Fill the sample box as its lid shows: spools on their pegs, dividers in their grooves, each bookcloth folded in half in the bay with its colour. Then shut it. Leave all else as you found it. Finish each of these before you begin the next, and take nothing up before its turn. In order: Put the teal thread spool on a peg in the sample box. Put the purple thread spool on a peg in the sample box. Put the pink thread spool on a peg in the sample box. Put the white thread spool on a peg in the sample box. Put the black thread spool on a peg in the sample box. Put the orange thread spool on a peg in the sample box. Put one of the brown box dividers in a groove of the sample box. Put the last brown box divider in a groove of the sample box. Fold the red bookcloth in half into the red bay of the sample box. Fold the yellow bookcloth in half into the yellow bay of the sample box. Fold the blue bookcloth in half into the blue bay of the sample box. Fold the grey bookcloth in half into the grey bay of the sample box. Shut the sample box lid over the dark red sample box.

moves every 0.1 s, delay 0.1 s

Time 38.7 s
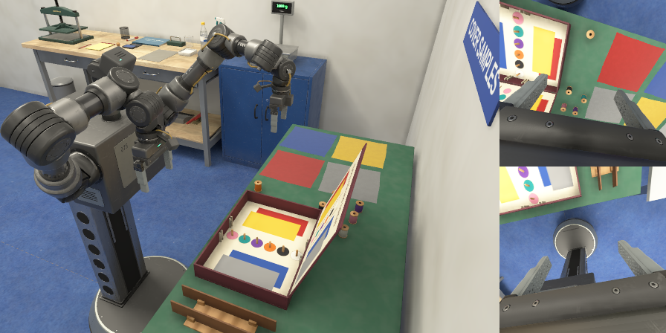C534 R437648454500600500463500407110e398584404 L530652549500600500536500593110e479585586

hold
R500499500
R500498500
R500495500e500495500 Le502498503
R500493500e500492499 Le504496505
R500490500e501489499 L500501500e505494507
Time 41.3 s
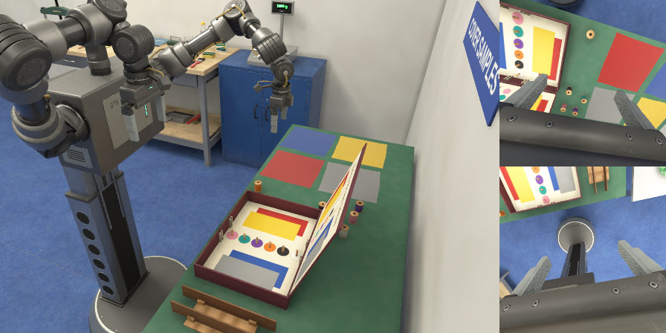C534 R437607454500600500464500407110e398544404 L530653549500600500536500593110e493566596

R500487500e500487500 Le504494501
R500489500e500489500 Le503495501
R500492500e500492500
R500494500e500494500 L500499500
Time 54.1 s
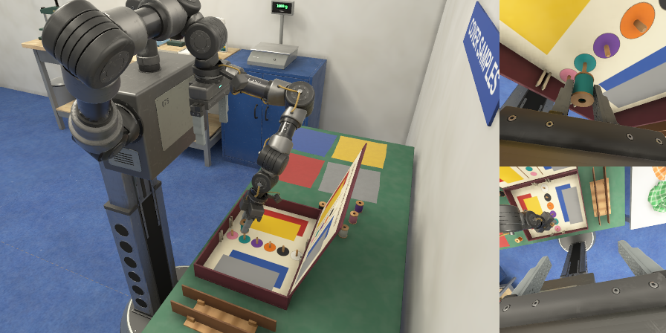C534 R481601437500600500463500407110e442537387 L497722482466594494516500401031e545619530

L500505501501500499500
L500505501
L499506500
L500506501
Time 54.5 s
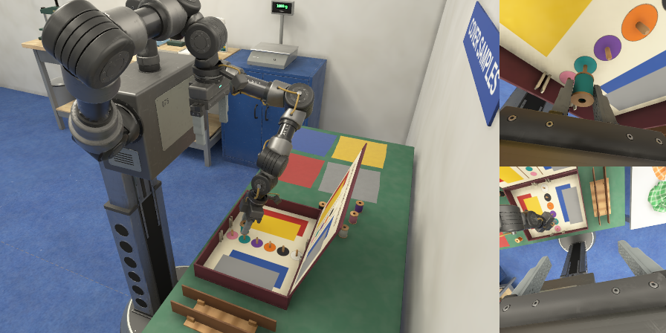C534 R481601437500600500463500407110e442537387 L497724483467594495516500401031e544620529

L500506501
L500506501
L500507500
L500507500
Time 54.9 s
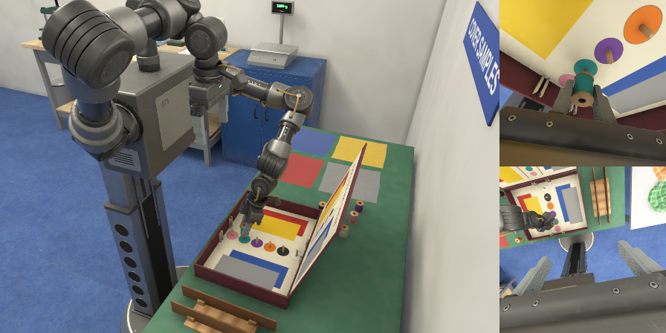C534 R481601437500600500463500407110e442537387 L497727483467594495516500401031e544622529

L500506500
L500505500
L500506500
L500506500
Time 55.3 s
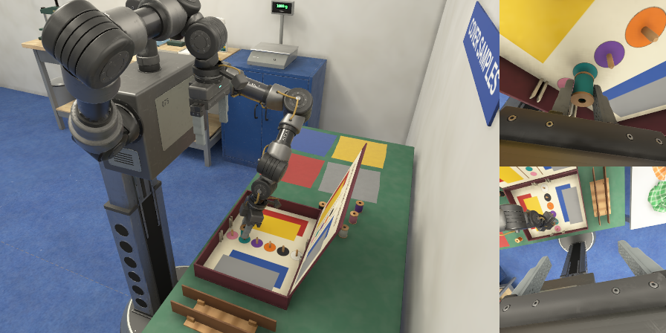C534 R481601437500600500463500407110e442537387 L497729483467594495516500401031e543624529

L500506500
L499506500
L499506500
L500506500
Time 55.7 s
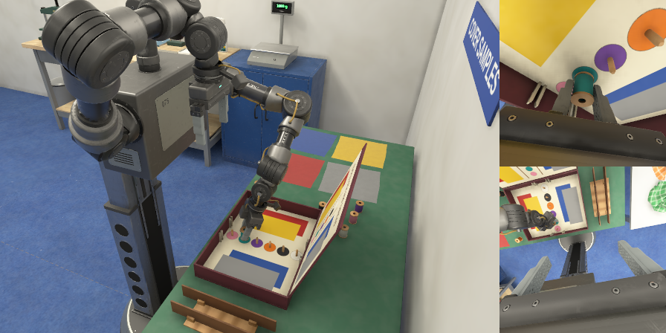C534 R481601437500600500463500407110e442537387 L497732483467594495516500401031e543626528

L501505500
L500505500
L500500500
hold
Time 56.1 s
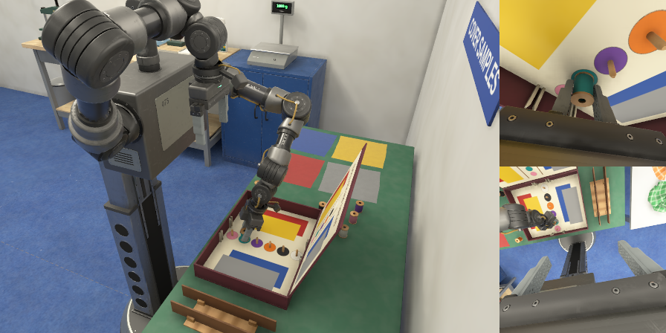C534 R481600437500600500463500407110e442537387 L497733483467594495516500401031e542628528

hold
hold
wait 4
L499500500500501500508
hold
